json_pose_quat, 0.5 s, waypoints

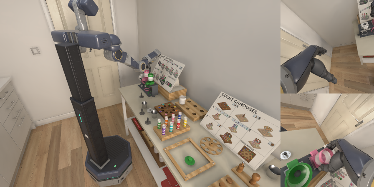R 606 -117 228, -2 -2 -100, -5 100 -2, 54, tips 15 11 124, 24 80 125, 6 80 126, -10 40 66, -21 39 60. L 352 369 465, 0 0 -100, -100 0 0, 96, tips 15 12 123, 21 -106 124, 4 -106 125, -13 -107 122, -28 -104 102. Base. Camera -566 -930 803, 68 53 -51, 60 -80 -4
{"right": {"position": [0.606, -0.117, 0.228], "rotation": [0.009, 0.027, -1.000, 0.009], "gripper": 0.054, "thumb": [0.015, 0.011, 0.124], "index": [0.024, 0.080, 0.125], "middle": [0.006, 0.080, 0.126], "ring": [-0.010, 0.040, 0.066], "little": [-0.021, 0.039, 0.060]}, "left": {"position": [0.352, 0.369, 0.465], "rotation": [0.002, 0.707, -0.707, 0.000], "gripper": 0.096, "thumb": [0.015, 0.012, 0.123], "index": [0.021, -0.106, 0.124], "middle": [0.004, -0.106, 0.125], "ring": [-0.013, -0.107, 0.122], "little": [-0.028, -0.104, 0.102]}, "base": [0.000, 0.000, 0.000]}

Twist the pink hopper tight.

{"right": {"position": [0.606, -0.117, 0.227], "rotation": [0.002, -0.256, -0.967, 0.013], "gripper": 0.036, "thumb": [0.016, 0.036, 0.120], "index": [0.023, 0.067, 0.123], "middle": [0.006, 0.068, 0.122], "ring": [-0.010, 0.040, 0.060], "little": [-0.020, 0.039, 0.055]}}
